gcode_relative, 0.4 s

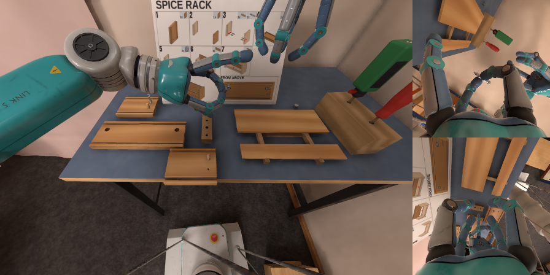R 420 -165 230, 0 0 -100, -82 57 1, 35, tips 0 -24 123, 24 0 123, 0 25 123, -25 0 123. L 387 -66 167, -3 -96 -29, 96 -11 24, 1, tips 0 7 111, 82 0 119, 0 -7 111, -82 0 119. Base. Head -5 52. Camera 151 -7 330, 61 -5 -79, -9 -100 0

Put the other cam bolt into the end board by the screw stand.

T1 G91 G1 X-0.2 Y0.0 Z-0.3 A0.0 B0.0 C0.0 S35.6
T2 G91 G1 X19.6 Y-6.1 Z12.6 A-11.8 B12.9 C10.9 S0.0
